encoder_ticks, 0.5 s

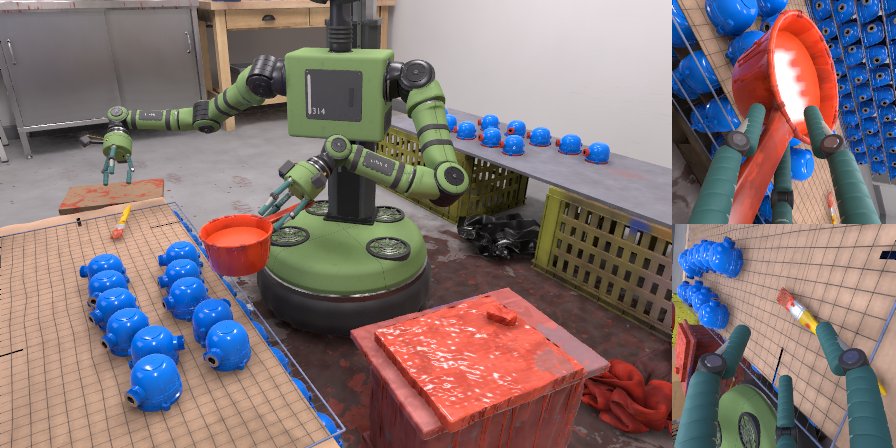R joints -34 51 71 56 -78 95 -59, 233 -652 293, 73 34 -59, 10 -91 -41, 63. L joints 42 25 -64 123 8 -68 -42, 510 -45 353, 75 -47 -47, 40 -25 88, 39. Torso joints 273. Camera 1415 344 807, -87 -23 -43, -25 97 0
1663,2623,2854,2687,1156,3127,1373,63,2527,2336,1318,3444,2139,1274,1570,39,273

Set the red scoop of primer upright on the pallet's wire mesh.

1663,2622,2856,2687,1157,3128,1373,63,2566,2171,1235,3348,2161,1332,1511,0,273
